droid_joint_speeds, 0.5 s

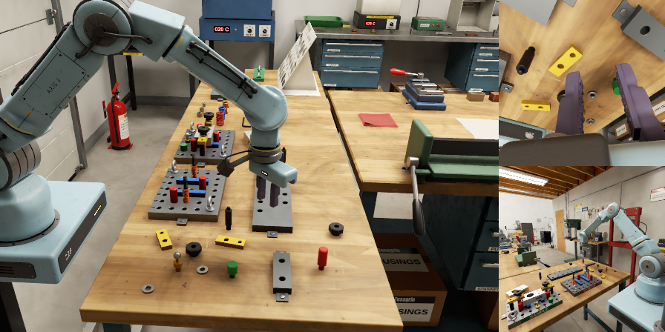R joints 11 39 18 91 -31 61 -49, 615 3 118, 0 0 -100, 70 -71 0, 28. Torso joints 568. Base. Camera 617 -812 600, -4 89 -45, 100 5 2

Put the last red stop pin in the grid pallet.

[0.02, 0.53, -0.10, -0.93, -0.12, 0.46, -0.34, 0.61, 0.000, 0.000, 0.000, 0.000]
